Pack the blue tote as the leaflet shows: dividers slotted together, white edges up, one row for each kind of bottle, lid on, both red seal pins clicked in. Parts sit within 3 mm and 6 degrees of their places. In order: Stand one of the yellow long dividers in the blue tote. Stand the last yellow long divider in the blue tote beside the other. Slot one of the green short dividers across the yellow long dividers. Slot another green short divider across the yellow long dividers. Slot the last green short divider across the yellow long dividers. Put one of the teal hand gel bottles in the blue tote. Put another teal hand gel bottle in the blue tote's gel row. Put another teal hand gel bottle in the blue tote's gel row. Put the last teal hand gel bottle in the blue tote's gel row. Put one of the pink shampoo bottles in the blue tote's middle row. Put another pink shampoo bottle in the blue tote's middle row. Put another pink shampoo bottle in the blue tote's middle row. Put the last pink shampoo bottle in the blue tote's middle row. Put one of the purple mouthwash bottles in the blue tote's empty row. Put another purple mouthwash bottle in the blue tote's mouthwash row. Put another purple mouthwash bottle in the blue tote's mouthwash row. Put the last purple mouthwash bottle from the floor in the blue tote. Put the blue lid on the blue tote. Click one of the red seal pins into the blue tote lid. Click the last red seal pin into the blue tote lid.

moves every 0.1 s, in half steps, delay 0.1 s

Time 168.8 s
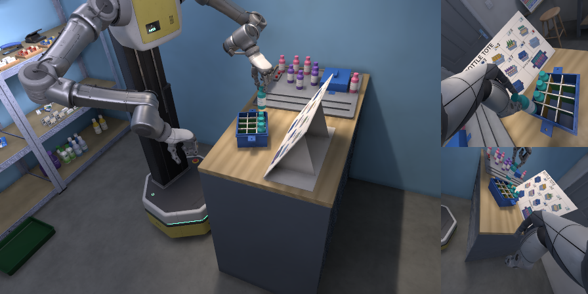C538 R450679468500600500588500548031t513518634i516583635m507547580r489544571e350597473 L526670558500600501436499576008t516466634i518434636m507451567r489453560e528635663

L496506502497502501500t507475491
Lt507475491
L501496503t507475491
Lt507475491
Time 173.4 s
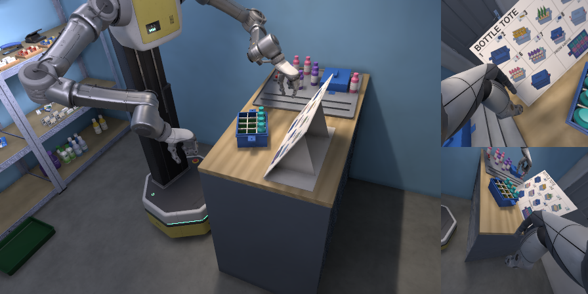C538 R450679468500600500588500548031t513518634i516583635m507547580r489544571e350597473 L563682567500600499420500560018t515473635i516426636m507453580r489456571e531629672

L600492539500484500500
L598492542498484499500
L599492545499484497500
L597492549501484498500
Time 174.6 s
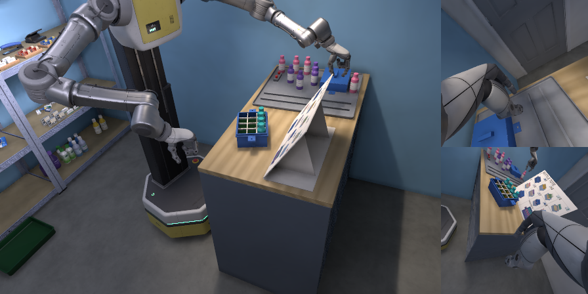C538 R450679468500600500588500548031t513518634i516583635m507547580r489544571e350597473 L626678599499600499404499530018t515473635i516426636m507453580r489456571e540615670

L582492566501484498500
L580492566501484498500
L577494563501486498500
L561508551502486497500
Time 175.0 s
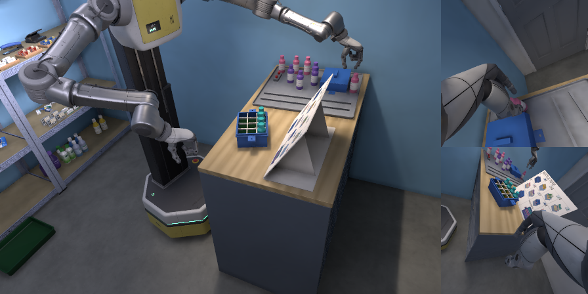C538 R450679468500600500588500548031t513518634i516583635m507547580r489544571e350597473 L644677613499600499402499518018t515473635i516426636m507453580r489456571e544611660

L538530531502488497500
L515540513501490498500
L501534503
L490530497503498499500e498492439
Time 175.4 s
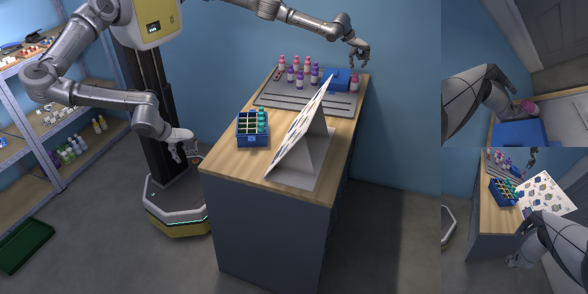C538 R450679468500600500588500548031t513518634i516583635m507547580r489544571e350597473 L652683619499600499401499511018t515473635i516426636m507453580r489456571e544610643

L491520499504496498500e501486450
L496502507e502490469
Le502498485
L492498502
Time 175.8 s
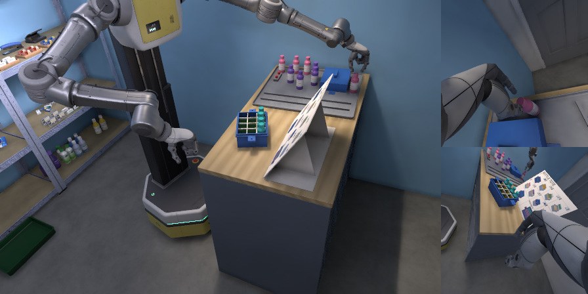C538 R450679468500600500588500548031t513518634i516583635m507547580r489544571e350597473 L653687618500600500400500509018t515473635i516426636m507453580r489456571e545608637

hold
hold
L492496502
L492496507 B500500499
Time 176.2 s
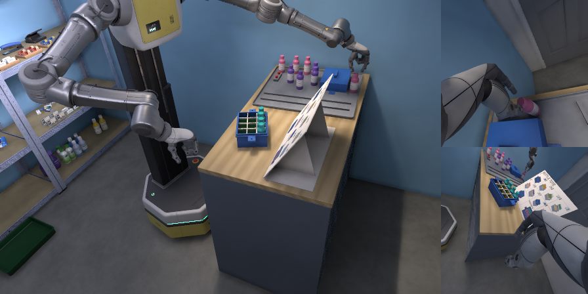C538 R450679468500600500588500548031t513518634i516583635m507547580r489544571e350597473 L653687619500600500400500509018t515473635i516426636m507453580r489456571e545608637

L491496511 B500500497
L492496518500498500500e499510525 B500500495
L492494526500496500500e498512540 B500500494
L493494533 B500500492
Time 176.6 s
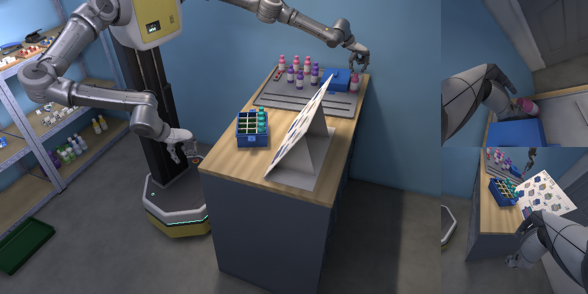C538 R449679467500600500588500547031t513518634i516583635m507547580r489544571e348597474 L653687618500600500400500509018t515473635i516426636m507453580r489456571e545609641

L491496536498496499500 B500500490
L492496539498496499500 B500500489
L494496543500496500500 B500500489
L493496544500494500500 B500500488
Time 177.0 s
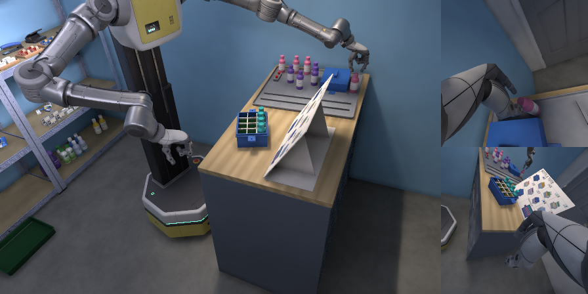C538 R444679466500600500590500544031t513518634i516583635m507547580r489544571e343597475 L652687619500600500400500509018t515473635i516426636m507453580r489456571e546610647

L493498544 B500500487
L495496545500496500500 B500500487
L495498545499494502500 B500500487
L495496545500494500500 B500500488
